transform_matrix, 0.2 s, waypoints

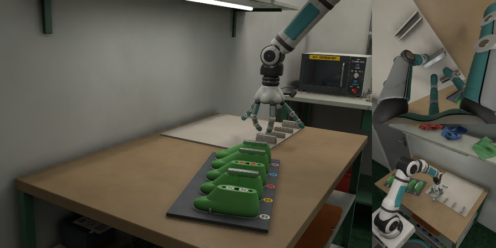R 603 32 66, 0 0 -100, 1 100 0, 43, tips 0 -29 147, 113 -37 129, 18 24 146, -17 24 147, -108 -35 133. Base. Camera 136 1314 385, 52 -82 -23, -84 -54 3
matrix: -1.000 0.014 -0.003 0.603 0.014 1.000 0.001 0.032 0.003 0.001 -1.000 0.066; gripper: 0.043; thumb: 0.000 -0.029 0.147; index: 0.113 -0.037 0.129; middle: 0.018 0.024 0.146; ring: -0.017 0.024 0.147; little: -0.108 -0.035 0.133
base: 0.000 0.000 0.000

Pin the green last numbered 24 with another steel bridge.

matrix: -1.000 0.013 -0.001 0.602 0.013 1.000 -0.002 0.032 0.001 -0.002 -1.000 0.063; middle: 0.018 0.024 0.147; ring: -0.018 0.023 0.147; little: -0.112 -0.036 0.129
